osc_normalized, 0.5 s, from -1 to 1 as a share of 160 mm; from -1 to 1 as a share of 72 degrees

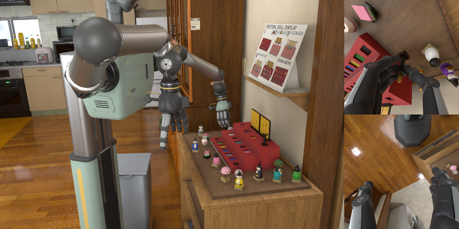R 337 -185 369, 0 0 -100, 0 100 0, 126, tips 0 -75 145, 23 74 147, 0 74 147, -23 74 147. L 334 714 98, 23 -20 -95, 27 95 -13, 9, tips 0 14 145, 23 -12 146, 0 -13 147, -23 -10 146. Base. Camera 675 -1021 727, -35 88 -30, 93 36 -4

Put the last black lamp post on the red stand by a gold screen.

[0.000, 0.000, 0.000, 0.000, 0.000, 0.000, -1.00, 0.000, 0.000, 0.000, 0.000, 0.000, 0.000, 0.000, 0.000, 0.000, 0.000, 0.000, 0.000, 0.246, -0.214, 0.621, 0.096, -0.085, 0.023, 1.00, 0.000, -0.011, -0.008, 0.000, 0.008, -0.002, 0.000, 0.008, -0.001, 0.000, 0.012, -0.004, 0.000, 0.000, 0.000]
